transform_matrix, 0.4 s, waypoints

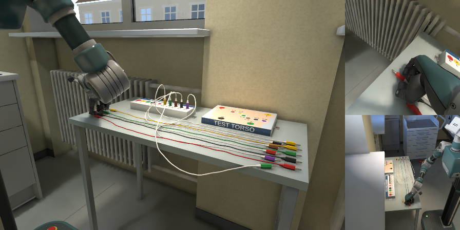R 406 44 -1, -5 25 -97, 98 22 1, 9, tips 17 30 106, 18 65 107, 6 44 74, -10 40 66, -22 39 59. Base. Camera -287 -780 338, 82 47 -32, 49 -87 1
matrix: -0.215 0.975 -0.048 0.406 0.943 0.220 0.251 0.044 0.256 0.009 -0.967 -0.001; gripper: 0.009; thumb: 0.017 0.030 0.106; index: 0.018 0.065 0.107; middle: 0.006 0.044 0.074; ring: -0.010 0.040 0.066; little: -0.022 0.039 0.059
base: 0.000 0.000 0.000

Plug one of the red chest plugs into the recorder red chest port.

matrix: -0.217 0.975 -0.048 0.406 0.943 0.222 0.249 0.043 0.254 0.009 -0.967 -0.004; gripper: 0.005; thumb: 0.018 0.034 0.107; index: 0.019 0.061 0.108; ring: -0.010 0.040 0.065; little: -0.021 0.039 0.059
